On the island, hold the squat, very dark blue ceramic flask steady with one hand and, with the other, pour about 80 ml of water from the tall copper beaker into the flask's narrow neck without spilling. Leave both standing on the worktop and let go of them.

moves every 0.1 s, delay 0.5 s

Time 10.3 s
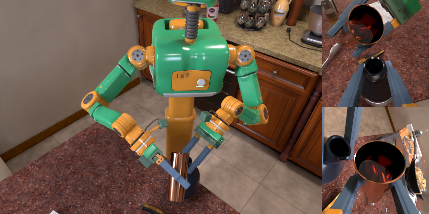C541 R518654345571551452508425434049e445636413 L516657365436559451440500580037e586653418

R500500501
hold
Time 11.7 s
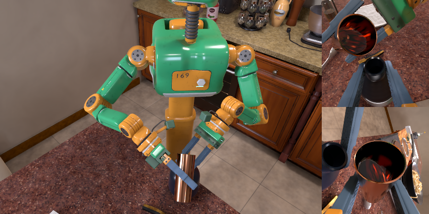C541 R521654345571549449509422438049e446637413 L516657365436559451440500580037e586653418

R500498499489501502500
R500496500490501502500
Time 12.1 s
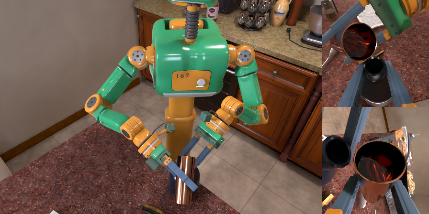C541 R521656343570543443510415448049e446640415 L516657365436559451440500580037e586653418

R500496501494500501500
R500497501496500500500
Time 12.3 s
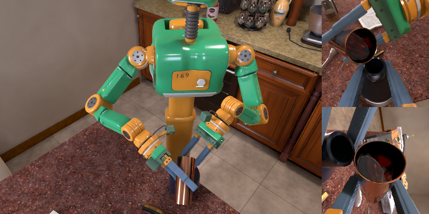C541 R521655343569539439512411456049e446641417 L516657365436559451440500580037e586653418

R501498501497500500500
R501498501498500500500
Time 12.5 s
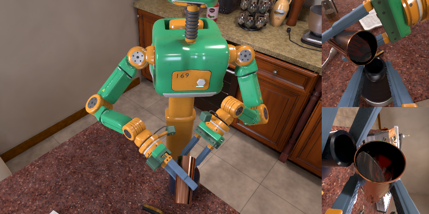C541 R521655343569535437512408462049e446642418 L516657365436559451440500580037e586653418

R500498501498500500500
hold
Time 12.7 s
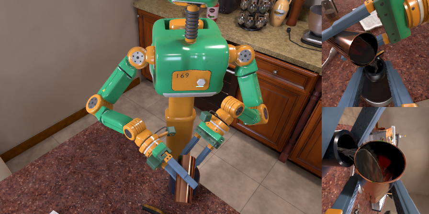C541 R521654343569533435513407467049e446642419 L516657365436559451440500580037e586653418

R501499501499500500500
R501499501499500501500
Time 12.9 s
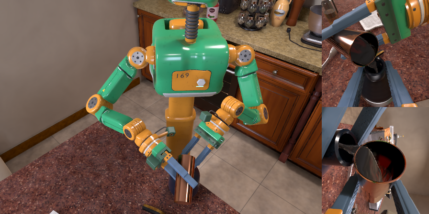C541 R521654343569531434513406469049e446643419 L516657365436559451440500580037e586653418

hold
hold
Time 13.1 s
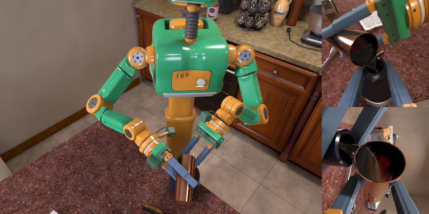C541 R521653343569530434513405470049e446643419 L516657365436559451440500580037e586653418

hold
hold
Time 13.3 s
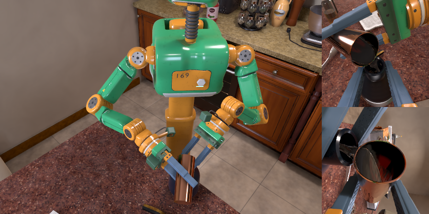C541 R521653343569530434513405471048e446643419 L516657365436559451440500580037e586653418

R500500502
hold
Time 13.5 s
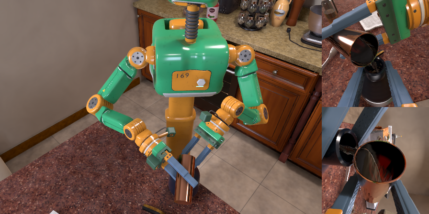C541 R521653343568530434514405471048e446643419 L516657365436559451440500580037e586653418

hold
hold
